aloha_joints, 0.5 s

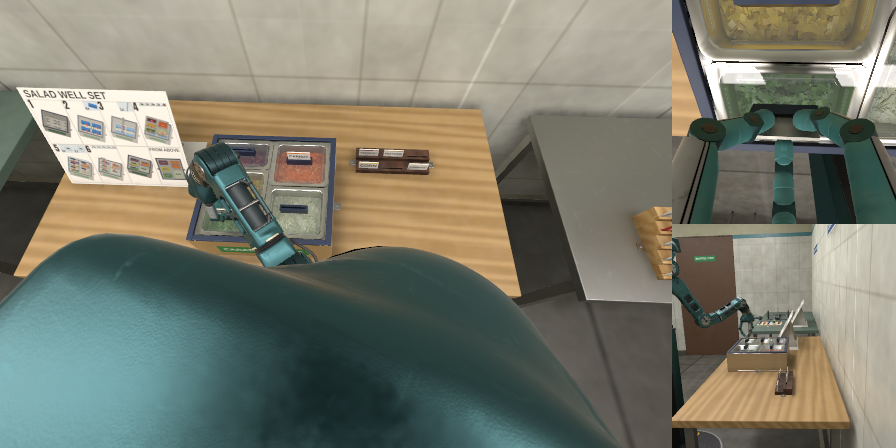R joints -65 24 93 17 -80 162, 241 455 169, -7 1 -100, -4 -100 -1, 22, tips 0 -19 153, 16 9 152, -17 10 153. Torso joints 775. Base. Camera 82 29 846, 35 20 -91, 49 -87 0
[-1.143, 0.415, 1.628, 0.303, -1.393, 2.829, 0.15, 0.000, -0.019, 0.153, 0.016, 0.009, 0.152, -0.017, 0.010, 0.153, 0.775, 0.000, 0.000, 0.000]

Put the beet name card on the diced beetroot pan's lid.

[-1.003, 0.436, 1.748, 0.367, -1.559, 2.776, 0.15, 0.000, -0.019, 0.152, 0.016, 0.010, 0.152, -0.017, 0.010, 0.153, 0.775, 0.000, 0.000, 0.000]
